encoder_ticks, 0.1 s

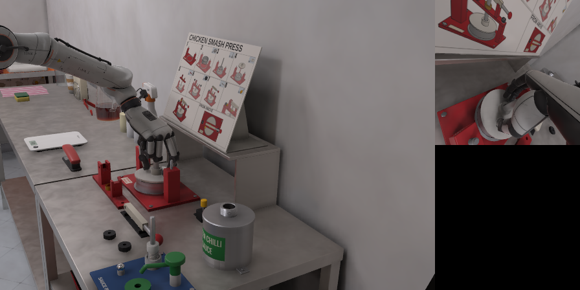R joints -25 32 83 -63 81 77, 695 152 78, -3 -2 -100, 52 -85 0, 56, tips 21 28 177, 33 105 178, 9 105 178, -14 57 94, -30 56 84. Torso joints 409. Base. Camera 186 -1100 615, 47 82 -33, 87 -49 2
1763,2415,2989,1326,2966,2920,56,21,28,177,33,105,178,9,105,178,-14,57,94,-30,56,84,409,0,0,2048

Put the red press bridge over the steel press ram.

1763,2407,2979,1324,2982,2902,75,21,17,177,33,116,178,9,117,178,-14,57,94,-30,55,85,409,0,0,2048
